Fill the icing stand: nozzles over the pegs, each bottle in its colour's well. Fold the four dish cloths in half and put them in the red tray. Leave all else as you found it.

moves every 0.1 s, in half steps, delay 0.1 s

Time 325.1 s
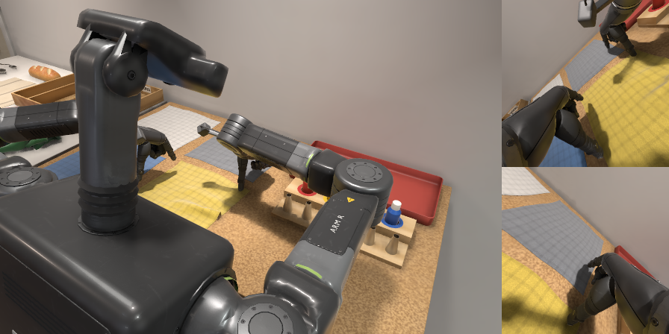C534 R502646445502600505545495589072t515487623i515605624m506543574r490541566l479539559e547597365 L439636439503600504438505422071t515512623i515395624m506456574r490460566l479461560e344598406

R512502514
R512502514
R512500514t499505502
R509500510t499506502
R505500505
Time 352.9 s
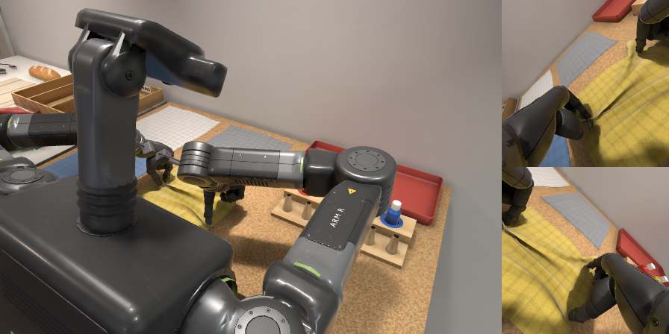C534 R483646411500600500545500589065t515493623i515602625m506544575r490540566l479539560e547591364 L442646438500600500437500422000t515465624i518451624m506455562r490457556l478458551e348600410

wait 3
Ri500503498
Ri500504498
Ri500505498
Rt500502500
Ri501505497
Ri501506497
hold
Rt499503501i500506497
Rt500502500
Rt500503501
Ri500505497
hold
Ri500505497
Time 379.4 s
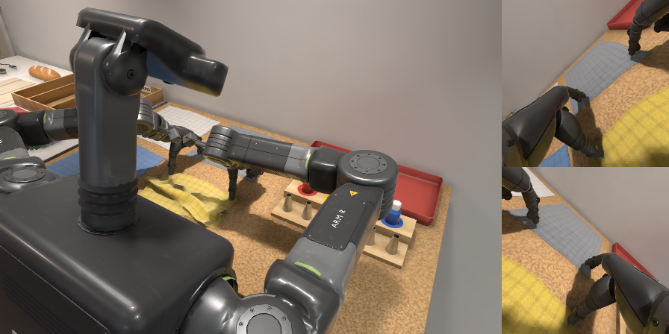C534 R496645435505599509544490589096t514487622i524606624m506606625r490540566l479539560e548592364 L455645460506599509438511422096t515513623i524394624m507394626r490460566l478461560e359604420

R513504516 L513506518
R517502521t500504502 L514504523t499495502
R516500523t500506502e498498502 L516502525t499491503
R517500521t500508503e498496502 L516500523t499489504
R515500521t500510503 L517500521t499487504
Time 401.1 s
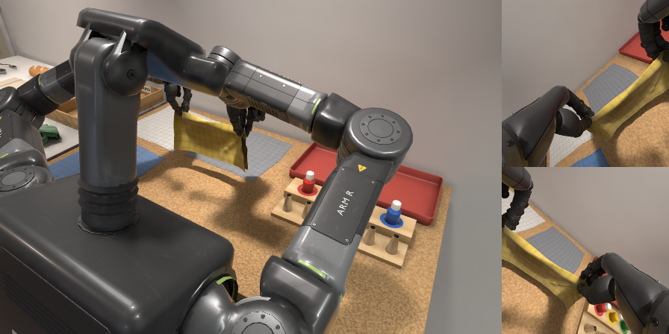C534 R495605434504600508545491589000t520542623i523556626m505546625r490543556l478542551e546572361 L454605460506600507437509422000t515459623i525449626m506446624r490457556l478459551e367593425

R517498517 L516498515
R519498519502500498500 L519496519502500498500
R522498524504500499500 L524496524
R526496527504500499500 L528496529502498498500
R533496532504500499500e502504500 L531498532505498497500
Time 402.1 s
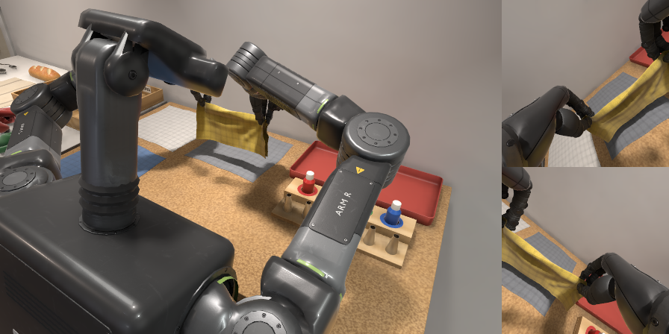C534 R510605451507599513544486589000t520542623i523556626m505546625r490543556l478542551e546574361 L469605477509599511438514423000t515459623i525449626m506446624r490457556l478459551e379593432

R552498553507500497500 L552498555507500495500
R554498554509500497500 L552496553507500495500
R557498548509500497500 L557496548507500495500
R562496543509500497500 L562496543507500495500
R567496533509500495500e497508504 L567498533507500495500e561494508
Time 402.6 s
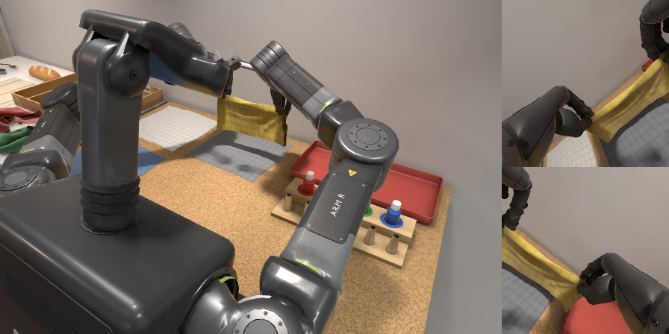C534 R524605465509598518544480588000t520542623i523556626m505546625r490543556l478542551e544578364 L483605492512598515439520424000t515459623i525449626m506446624r490457556l478459551e394593436

R573498524509500495500e506504501 L573498524507500493500
R577498511509502497500 L575496512507500493500
R579500501507500497500 L577498503507500495500
R579498491507500497500 L579498491509500495500
R578498483509500497500 L578498481509498495500
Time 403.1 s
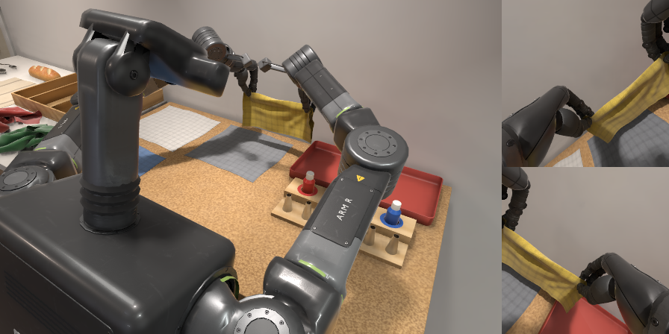C534 R543605470512596523543474586000t520542623i523556626m505546625r490543556l478542551e547580362 L502605497517597520439526425000t515459623i525449626m506446624r490457556l478459551e410592437

R575498474509500495500 L575498474507498495500
R574500470509500495500 L576498470507500495500
R574500468507500497500e545508463 L574500470507500495500e554496491
R574500468507500497500 L574500468505500495500
R574498468507500497500 L572498467505500495500
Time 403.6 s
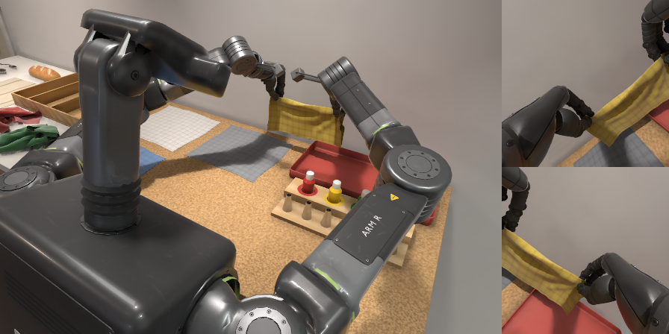C534 R563606464515594530542467584000t520542623i523556626m505546625r490543556l478542551e560583353 L522606491520594526441533426000t515459623i525449626m506446624r490457556l478459551e424592436

R574500470507500497500 L572500467507500495500
R574500470 L572500469507500495500
R572502471504500499500 L572500471505500495500
R570500471507500497500e525508470 L569502473505500497500
R565502474507500497500 L565504474505500497500
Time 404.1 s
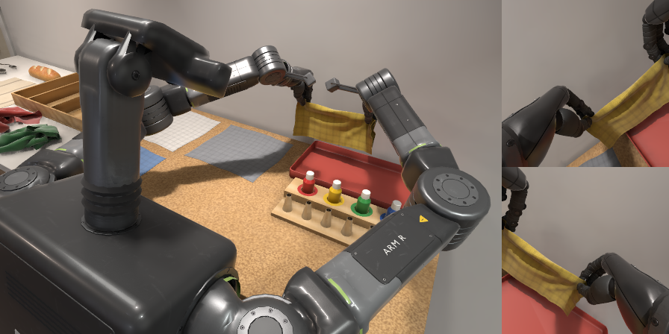C534 R582606457517592534541462583000t520542623i523556626m505546625r490543556l478542551e569586343 L541606484524592530442538428000t515459623i525449626m506446624r490457556l478459551e439592432

R559504477505500497500 L559504477505500497500
R552508480504500499500 L552508480505500497500
R547510484504500499500 L545510483505500497500e547498471
R543512487 L543512487505500497500
R536512490502500498500 L536510490503500496500
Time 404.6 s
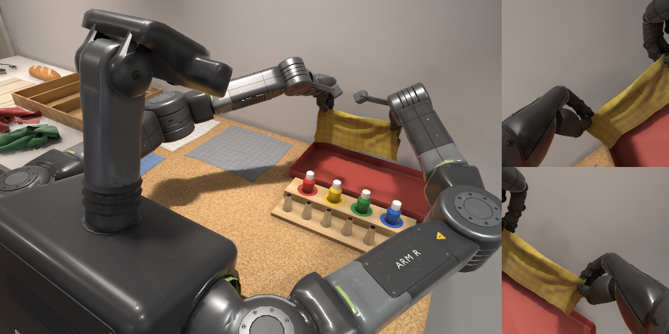C534 R597609452518591538541458581000t520542623i523556626m505546625r490543556l478542551e574589336 L556609479526591533443542429000t515459623i525449626m506446624r490457556l478459551e453592425

R530514493502502498500 L528514492
R523512494 L521512495502500498500e530496479
R517508497502500498500 L517512497e524494480
R509504497 L507504497
hold
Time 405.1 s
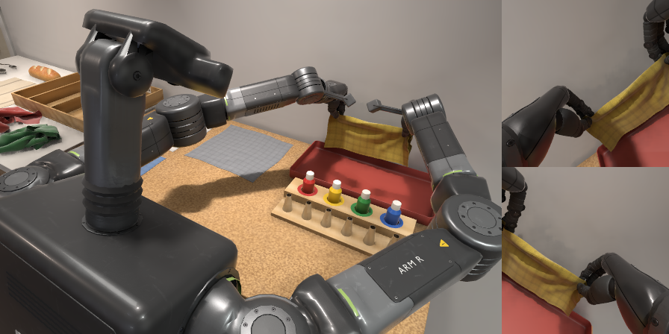C534 R605612451519590540540456580000t520542623i523556626m505546625r490543556l478542551e575592335 L563613478527590535444544430000t515459623i525449626m506446624r490457556l478459551e461591419

R496498499
R496498499
hold
hold
hold
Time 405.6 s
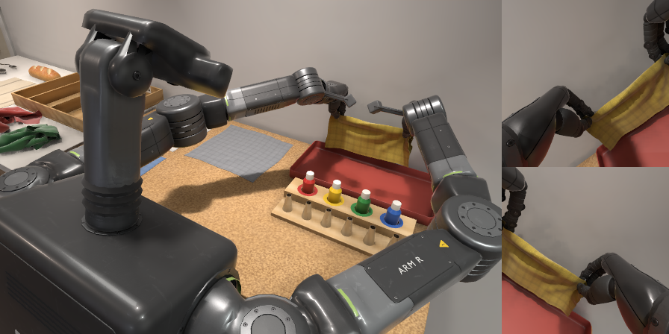C534 R605613451519590540540456580000t520542623i523556626m505546625r490543556l478542551e575592335 L564613478527590535444544430000t515459623i525449626m506446624r490457556l478459551e462591418

R494496499
L494496499
R494496499
hold
L494498497
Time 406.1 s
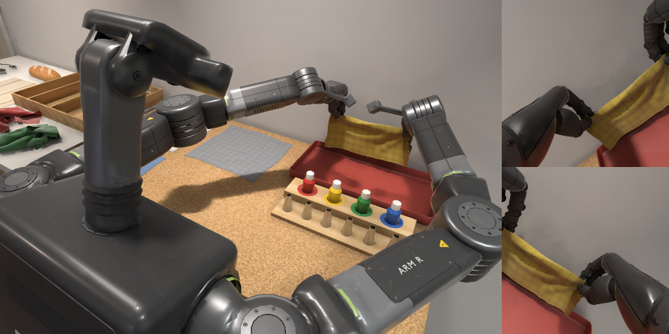C534 R605613451519590540540456580000t520542623i523556626m505546625r490543556l478542551e575592335 L563613478527590535444544430000t515459623i525449626m506446624r490457556l478459551e461591419

hold
hold
R496504499 L496506497
R496512499 L496512497
R496520497 L495520495
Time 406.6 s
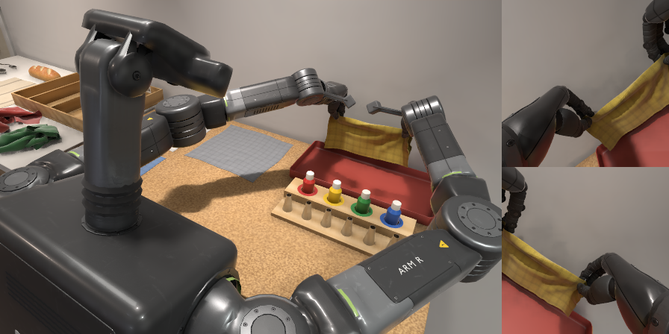C534 R604613451519590540540456580000t520542623i523556626m505546625r490543556l478542551e575593335 L563614478527590534444544430000t515459623i525449626m506446624r490457556l478459551e461591419

R496522497498500500500 L491522492
R496524497 L488522488498500502500
R495526495496500501500 L485518483496500501500
R492526488495500503500e502504500 L484516477495500503500
R488522484493500503500 L482514477495500505500
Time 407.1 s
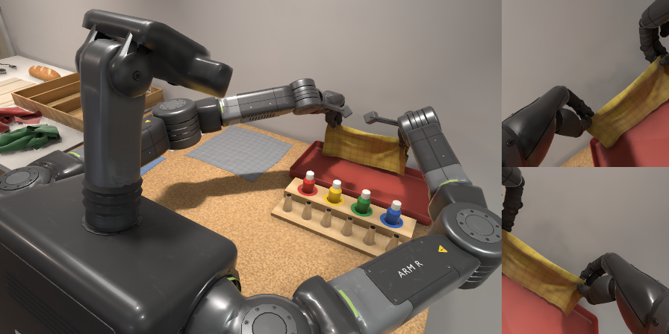C534 R604620451519590538540457581000t520542623i523556626m505546625r490543556l478542551e576596334 L562619475526591533443543429000t515459623i525449626m506446624r490457556l478459551e458595421

R485516479493500503500 L482514475493500505500
R483516479491500505500 L484514477491500505500
R483516479489500504500 L483518479491500507500
R485516479489500506500 L483518479490500509500
R485516479489500506500 L483518479488500508500
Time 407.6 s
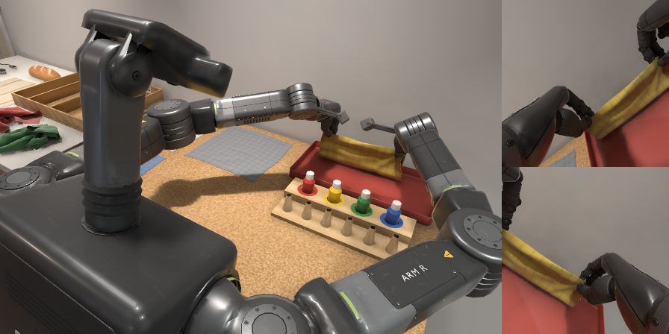C534 R601626445516594531542466584000t520542623i523556626m505546625r490543556l478542551e577596331 L558624469521594527441535427000t515459623i525449626m506446624r490457556l478459551e454596424

R485514479489500506500 L485516479488500508500
R483514479487500506500 L485518479490500509500
R483516479487500506500 L485518479490500509500
R485516479489500506500 L483518481488500508500e500498500
R485516479489500504500 L485516479488500508500
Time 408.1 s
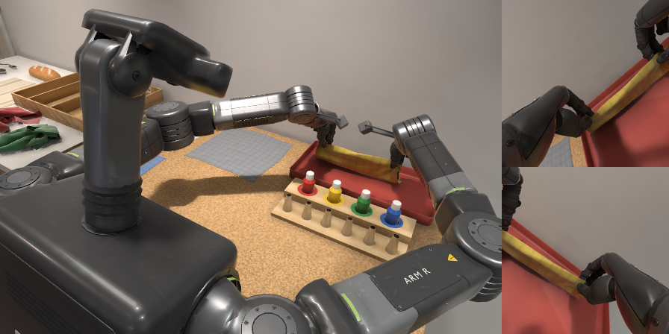C534 R597631440510597521544477587000t520542623i523556626m505546625r490543556l478542551e578596330 L554630463514597518439523424000t515459623i525449626m506446624r490457556l478459551e453598425

R485516479489500504500 L485516479490500509500
R485516479489500504500 L485518479491502507500
R485516479489500506500 L483518481491500507500
R483516479489500504500 L483518479493500507500
R483516479491500503500 L483518479493500505500
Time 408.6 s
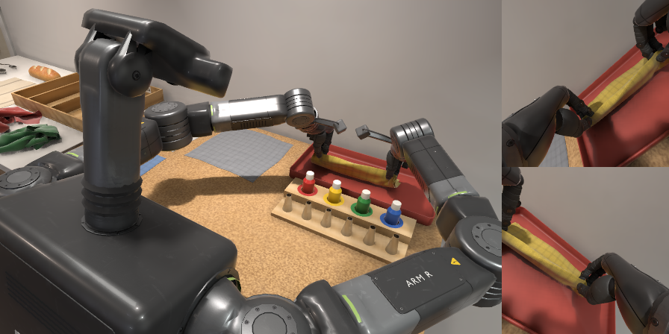C534 R594636434505599511545488589000t520542623i523556626m505546625r490543556l478542551e579596328 L551635458508599510438512422000t515459623i525449626m506446624r490457556l478459551e452598425

R485516479493500503500 L485518479493500505500
R487514482495500503500 L485516481
R487512482e504500490 L487514482497500504500t502491496
R488510484498500502500 L488512486
R490506488 L490508488
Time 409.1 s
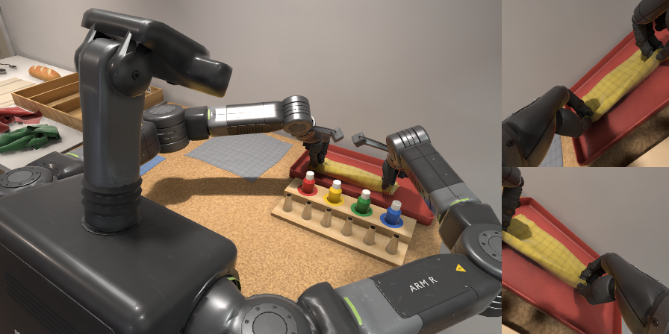C534 R591641429503600507545492589000t520542623i523556626m505546625r490543556l478542551e580597325 L547640453504600506438507422000t515459623i525450626m506447624r490457556l478459551e450601427

hold
R496500497 Lt502490497
hold
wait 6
R496496497t497507498m500496498 L496498497t502492497i497508497m500503499
Rt496502500i500497499m501502499r500500503l500499501 L495498495t501496499i498503499m500501500r500501502l500501501
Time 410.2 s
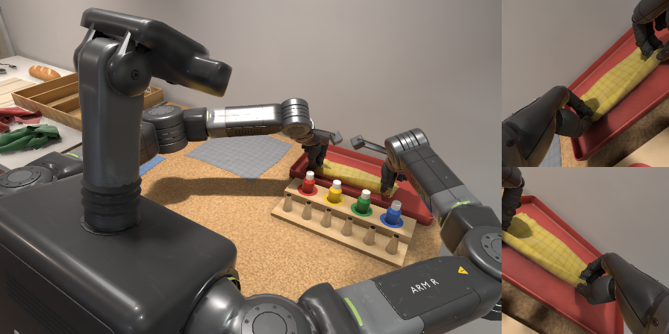C534 R590642428503600506545493589000t520542623i523556626m505546625r490543556l478542551e580597324 L547641452504600506438507422000t515459623i525450626m506447624r490457556l478459551e450601427

R495498495t495494501i500503500m501511500r500498505l501498504 L493498495t501505501i499494500m500495501r500502507l501502506
R493498493t495495501i500501500r500497508l501498505 L493496495t500504501i499492501m500497501r500502509l500502505
R493496491t495489501i500506499m500514500r500498506 L493494493t501510501i499489499m501492500r500501506
R491492490t498495501i500502500m500505501r500499505 L493492491t500503500i500496499m501498500r500501503l500500502
R491488490t500493500i500506500m500507500r500500502l500500502 L492490488t500506500i500494499m500494500r500500502
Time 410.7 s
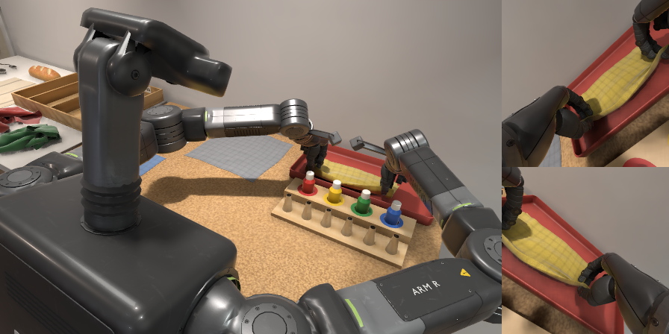C534 R589642427503600506545493589008t515535624i524559625m506559625r490540564l479540556e581597323 L546641451504600506438507422008t515465624i524442626m506442625r490460565l478461556e449601427

R491488490t500497500i500503500m500502500 L492490488t500502500i500498500m500498500r500500501l501500502
R492486488t500493500i500508500m500507500l500500502 L490488488t500507500i500492500m500493500
R490486486t500498500i500502500m500502500 L490486488t500503500i500497500m500498500l500500502
R488484486t500494500i500506500m500506500 L488484488t500507500i500493500m500493500l500500501
R488482486t500498500i500502500m500502500 L488482486t500502500i500498500m500498500
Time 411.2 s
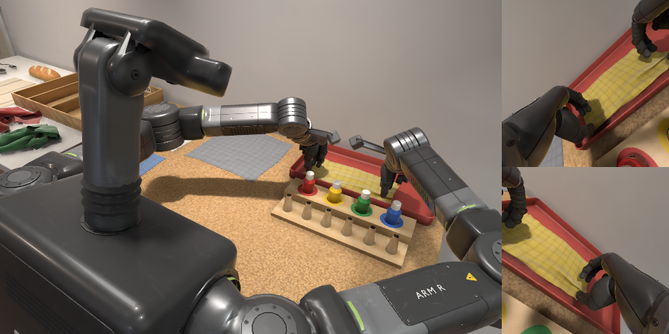C534 R588639424503600506545493589025t515527624i524567625m506567625r490540566l478540559e582596320 L544638448504600506438507422023t515472624i524434625m507434625r490460566l479461559e447600428

R490478488t500494500i500506500m500506500l501499501 L490478488t500507500i500494500m500493500
R491472490t500498500i500502500m500502500 L494472489t500503500i500498500m500498500
R495464495t500495500i500504500m500504500 L495466493t500505500i500495500m500495500
R496458497 L496458497i500497500e502476498
R498454502 L498454502e505472497
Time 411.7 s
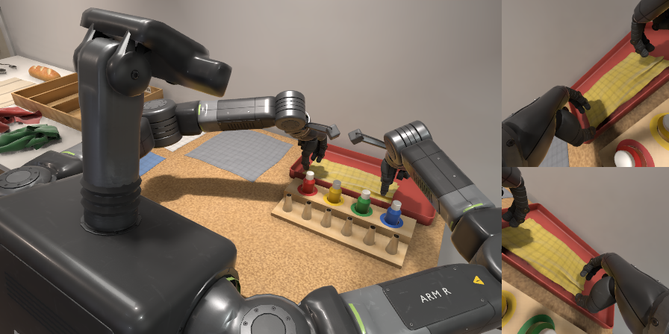C534 R586633422503600507545493589035t515522624i524572625m506572625r490540566l479539560e582594318 L543633446504600506438507422035t515478624i524428625m507428625r490460566l479461560e446598429

R499452504 L499452504
R501460504 L501460504
R499470504e496482510 L501470504
R500482502 L500484502
hold
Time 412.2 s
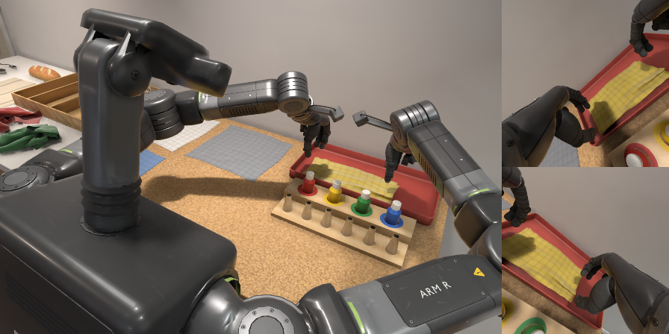C534 R586624423503600506545493589040t514519624i524574625m506574625r490540566l479539560e581590320 L543623446504600506438507422040t515480624i524426625m507426625r490460566l479461560e448592428

L496494499500500498500
hold
L496498499
R491498503t501503500i500499500m500499500 L493500503t500498500m500501500
R485498508t501508499i500497499m500497499r500500499l500500499 L484498510t501492499i500503500m500503499r500500499l500500499
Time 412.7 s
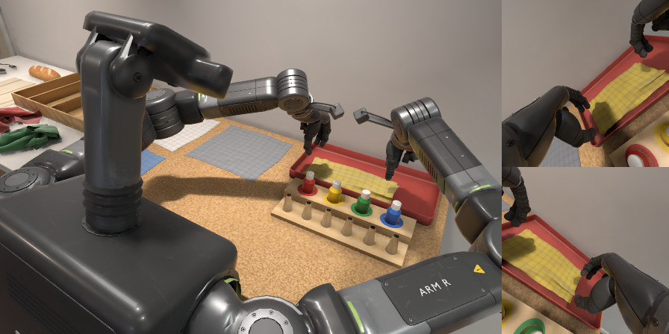C534 R586623423503600506545493589040t514519624i524574625m506574625r490540566l479539560e581589320 L543622447504600506438507422040t515480624i524426625m507426625r490460566l479461560e447592428

R473496516t501503500i500499500m500499500r500501500l500501500 L473496516t500498500i500501500m500501500r499500500l501500500
R466496521t500499500i500499500m500499500r500500501 L466496523t500494499i499504499m500503499r500500499l500500499
R459494526498500500500r500500501 L459496528498500502500t500503500i500501500m500500501r500500501l500500501e467498513
R452496531 L452496533t500503501e461496514
R443494535498502500500l500499500 L443494539t500504501i500499501
